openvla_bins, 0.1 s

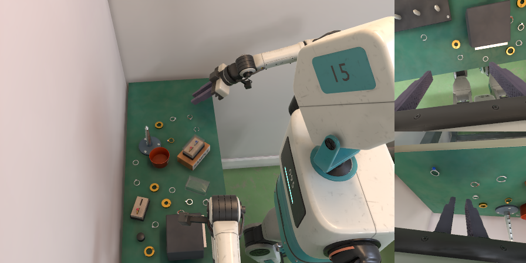R -5 -129 1423, -66 37 65, -14 79 -59, 22. L 56 316 965, 0 59 80, -5 -80 59, 128. Base. Camera 1145, 0 -60 -80

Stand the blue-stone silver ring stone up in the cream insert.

134 120 141 128 125 129 45 128 128 128 128 128 128 255 128 128 128
